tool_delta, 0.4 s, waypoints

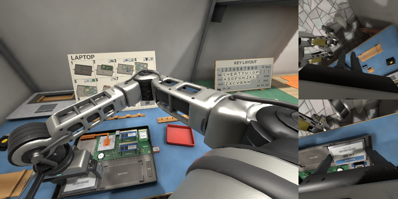R -211 403 111, 4 100 1, -99 4 -15, 103. L -381 227 -74, 0 100 0, -75 0 66, 16. Base. Head -39 39. Camera 423, 0 63 78, 100 0 0

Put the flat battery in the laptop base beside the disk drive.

R500497493484500500500 L500500500 B500500500 E501500
